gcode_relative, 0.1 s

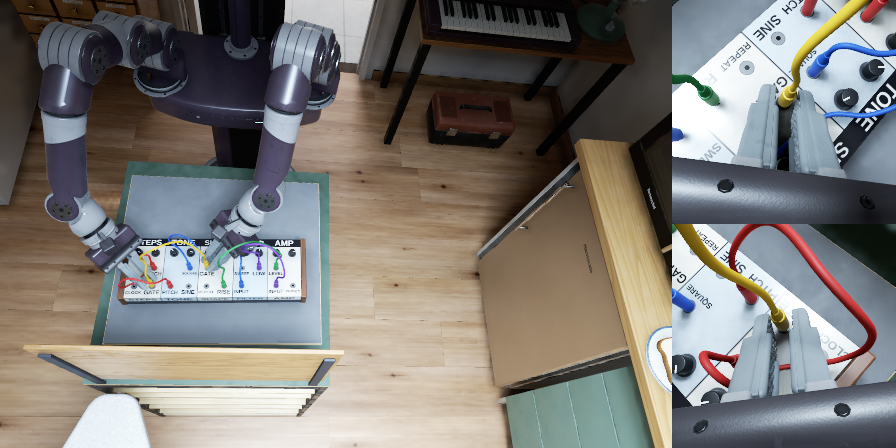R 579 -157 77, 45 56 -69, 79 -61 2, 15. L 534 -24 82, 40 -53 -75, -79 -61 1, 15. Base. Camera 925 106 1111, -43 13 -89, 1 99 14

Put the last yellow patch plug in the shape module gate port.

T1 G91 G1 X-0.7 Y0.3 Z0.5 A-0.2 B0.1 C0.0 S23.9
T2 G91 G1 X-0.8 Y-0.4 Z0.9 A0.0 B0.0 C0.0 S23.9
